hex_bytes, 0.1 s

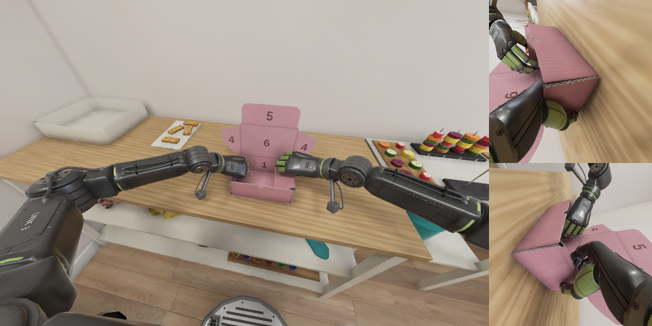R 160 433 419, -8 77 63, -96 -24 17, 45, tips 15 19 124, 21 78 125, 4 79 125, -12 75 122, -27 78 109. L -29 474 458, 1 72 69, -98 -11 13, 7, tips 15 -36 123, 21 -57 125, 4 -57 125, -13 -55 122, -28 -57 109. Base. Head 8 43. Camera 496, 0 68 73, 100 0 0

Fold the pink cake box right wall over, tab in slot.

8087F18118737E87A59DE8028117F48007EB8018007ED8008007F38007FF7EC800800800800800800800FEA800800800800800800800800800800800800800800800800800800800800
